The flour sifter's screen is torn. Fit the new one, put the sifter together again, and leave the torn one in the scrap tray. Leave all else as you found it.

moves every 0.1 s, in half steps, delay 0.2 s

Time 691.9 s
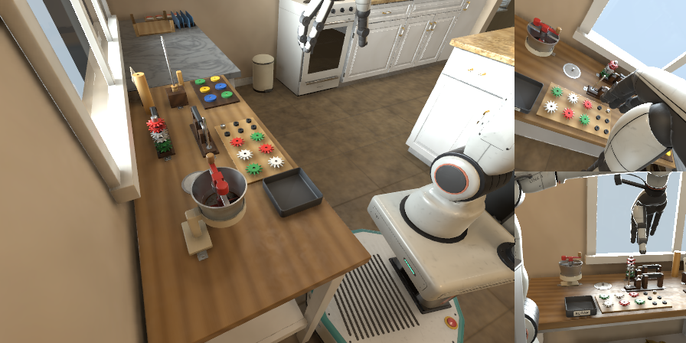C544 R547556433500600500402500480136t521485675i530648677m506649678r482650673l460647646e619515353

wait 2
Ri501500500m501500500r500485502l500497502
Ri503500500m502500500r501441491l502469509
Rm503500500r502417458l509424494
Ri502501500r503433425l510416454
Rr502472437l506450436
Rr501496469l501488453
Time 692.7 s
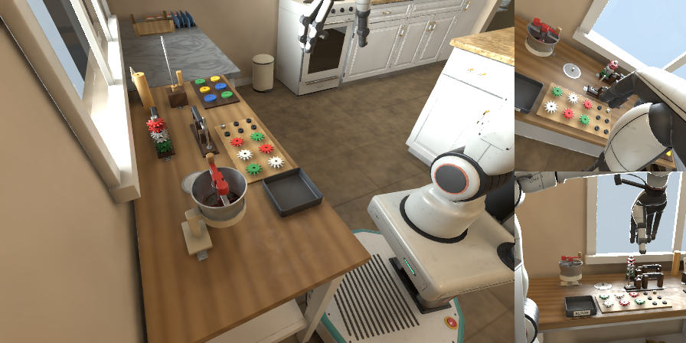C544 R547556433500600500402500480136t521485675i533648677m508649678r484570643l467584648e619515353

Rr501500493l500502480
Ri501499500r500500497l501501494
R495500494t500506502i501494501m500494500l501501496
R488502483t500511501i500490500m500488500
R472504464500498500500t500511501i500494499m500488500
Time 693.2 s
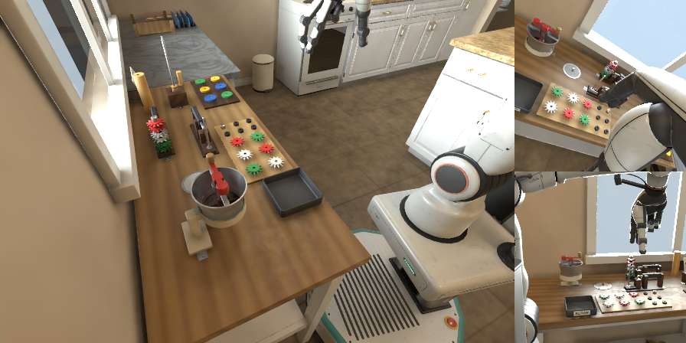C544 R547556433500600500402500480136t521484675i533646678m509649678r486557595l469555587e619515353

R456508446500496500500t500511500i500496498m500488500
R445510430500494500500t500511500i500493499m500488500
R438510423502494501500t500511500i500489500m500488500
R433510416502494501500t500511500i500489500m500488500
R431512415500494503500t500511500i500489500m500488500
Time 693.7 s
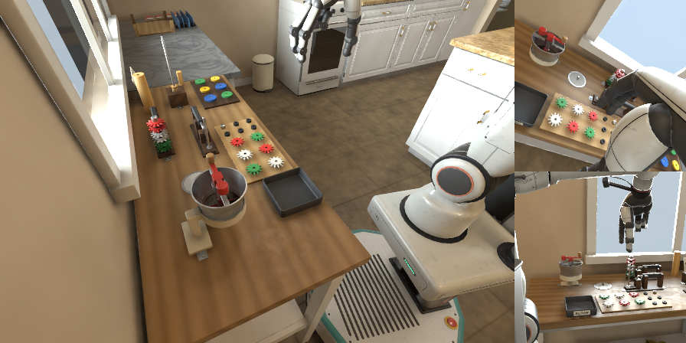C544 R536559420501600500403501477104t522504677i533630678m509628678r486557594l470556585e621515349

R433512416t500510500i500489500m500488500
R433512416498496503500t500509500i500489500m500488500
R433512416498494503500t500510500i500488500m500488500
R433512416499494504500t500509500i500488500m500488500
R433512416500494503500t500510500i500488500m500488500
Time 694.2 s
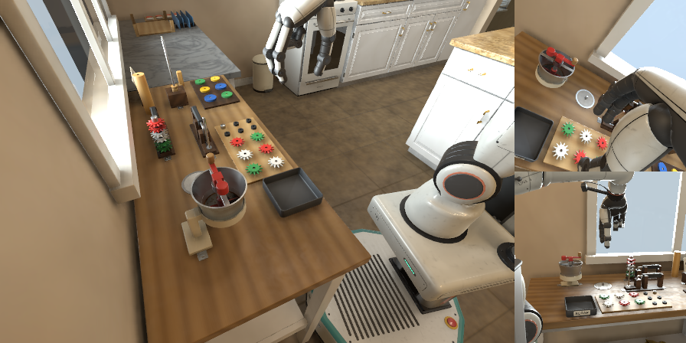C544 R520562399501600500404501473072t522518677i533613678m509610678r486557594l470556585e626516347

R433512416500494503500t500510500i500489500m500495500
R432512418498494503500t500510500i500494500m500496500
R433512416498494503500t500503499i500497499m500497499
R433512419499494504500t501514496i499491498m500490497r500501497l500500497
R433512419499494504500t500503500i500499500m501500500r501500500l501500500
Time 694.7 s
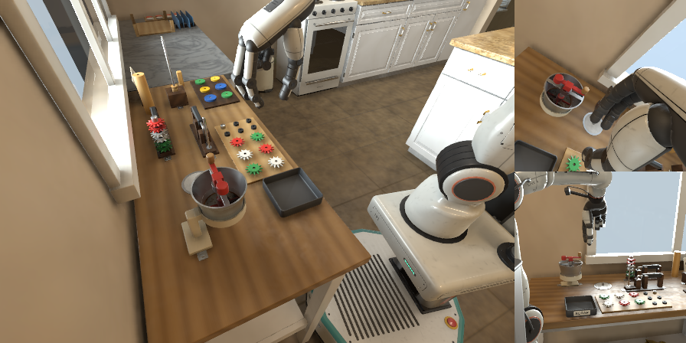C544 R499566374502600500406502467038t522535677i533595678m509595678r486557594l470556585e624515352

R433512416498496503500t500510498i500496499m500497499r500500499l501500499
R433514416498496503500t499495502i501504501m500504502r500500502l500500502
R438514423498496503500t499497501m500503501l500500501
R443518429498496503500
R456520446498496503500
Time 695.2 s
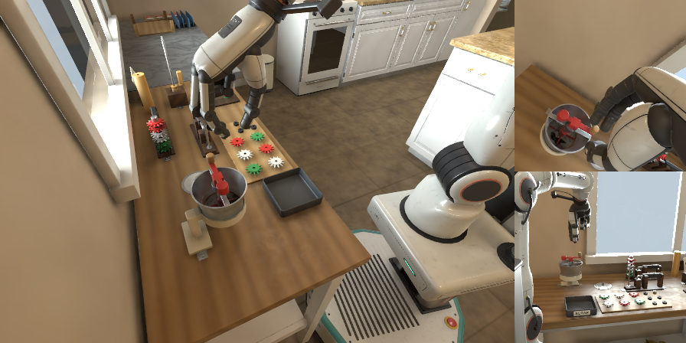C544 R481569352501600501407502463029t521541676i533592678m509592677r486557593l470556584e612515356

R473518469
R488510489499498504500
hold
R502500501
hold
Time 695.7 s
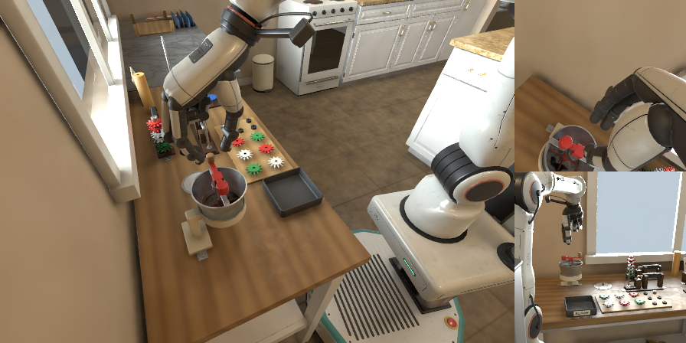C544 R472574341501600501408501460033t521540676i534594678m509594678r486557594l470556585e603516355

hold
hold
hold
R503498502
hold
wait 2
